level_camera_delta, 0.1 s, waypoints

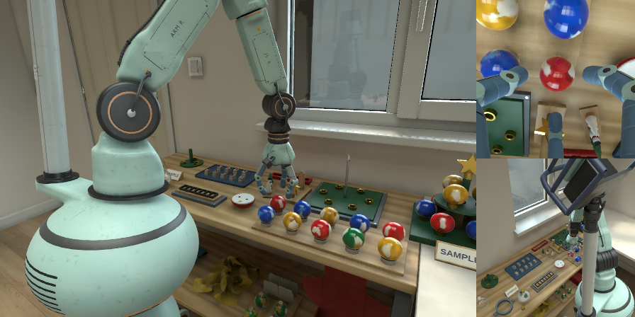R 105 361 764, 1 100 0, -56 0 83, 68, tips 0 -42 146, 36 21 147, -37 21 147. Base. Camera 450, -1 32 95, 100 4 0

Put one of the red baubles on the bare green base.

R499505500500500500499t500502500i498499500m502499500 B500500500
